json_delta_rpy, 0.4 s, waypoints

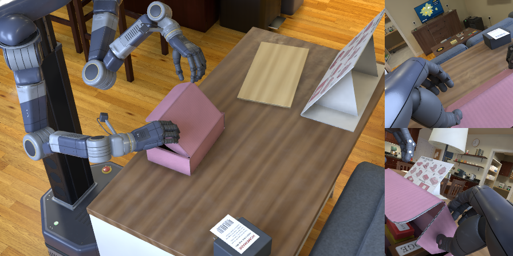R 521 -112 136, 16 69 -70, 64 46 61, 34, tips 15 24 124, 21 74 126, 4 72 125, -13 69 122, -27 71 109. L 485 77 218, 27 -33 -91, -93 14 -33, 40, tips 15 -19 124, 21 -74 126, 4 -74 126, -12 -75 122, -28 -77 109. Base. Camera 1274 -1127 1320, -40 62 -68, 86 51 -4

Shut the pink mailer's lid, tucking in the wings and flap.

{"right": {"position": {"x": 0.1, "y": 0.1, "z": -0.1}, "grip": 0.32, "thumb": {"thumb_x": -0.1, "thumb_y": 0.6, "thumb_z": 0.0}, "index": {"index_x": 0.0, "index_y": -4.0, "index_z": 0.0}, "middle": {"middle_x": 0.0, "middle_y": -1.7, "middle_z": 0.0}, "ring": {"ring_x": 0.0, "ring_y": -2.5, "ring_z": 0.0}, "little": {"little_x": -1.0, "little_y": -2.6, "little_z": 0.0}}, "left": {"position": {"x": -20.5, "y": -63.8, "z": -13.8}, "rotation": {"roll": 14.4, "pitch": -1.3, "yaw": 14.6}, "thumb": {"thumb_x": 0.1, "thumb_y": 0.0, "thumb_z": 0.0}, "index": {"index_x": 0.0, "index_y": 0.1, "index_z": 0.0}, "middle": {"middle_x": -0.2, "middle_y": 0.6, "middle_z": 0.5}, "ring": {"ring_x": 0.0, "ring_y": 0.4, "ring_z": 0.0}, "little": {"little_x": 0.0, "little_y": -0.2, "little_z": 0.0}}, "base": {"forward": -0.2, "left": 0.0, "turn_left": 0.0}}
